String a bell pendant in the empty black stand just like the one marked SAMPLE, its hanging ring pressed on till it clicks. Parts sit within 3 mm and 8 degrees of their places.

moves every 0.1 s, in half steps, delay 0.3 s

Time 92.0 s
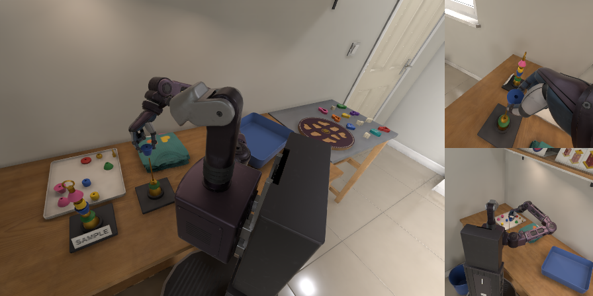C540 R447606370525589462417500445017t514518605i513557605m505538553r491536548l482534543e503595438

R503504490
R503506493
R501508494502498499500
R500510497
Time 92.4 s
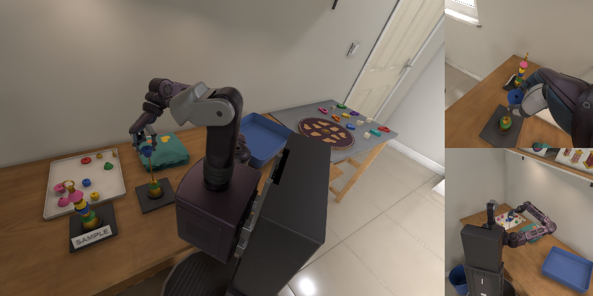C540 R448606368525589462417500445017t513518605i513558605m505538553r491536548l482534543e503594438

R500510497
R500510500
R500510500
R500506497
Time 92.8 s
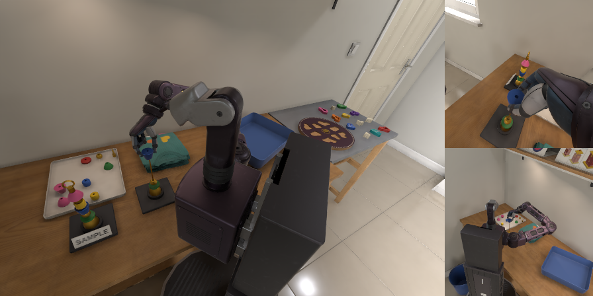C540 R448608368525589463417500444017t513518605i513558605m505538553r491536548l482534543e503595438

hold
hold
hold
R499514498
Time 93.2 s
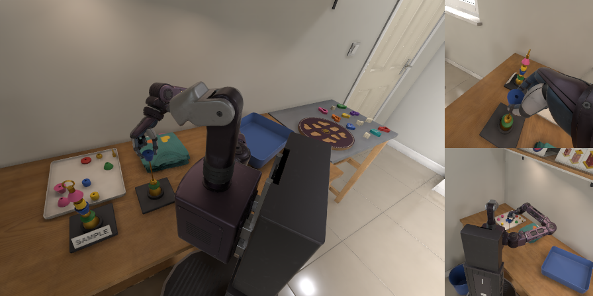C540 R448610368525589463417500444017t513518605i513558605m505538553r491536548l482534543e503596438

R499530498
R500546497
R500558497
R499568498
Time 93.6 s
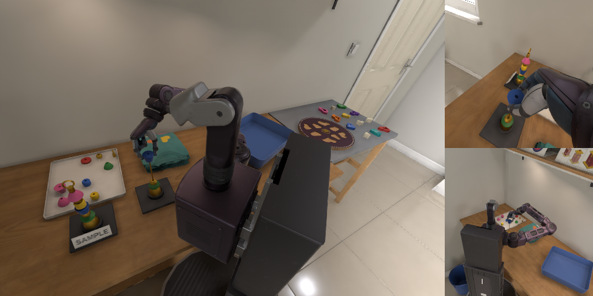C540 R448612368525589463417500444017t513518605i513558605m505538553r491536548l482534543e503596438

R500572500
R502564499
R500552497
R499536498
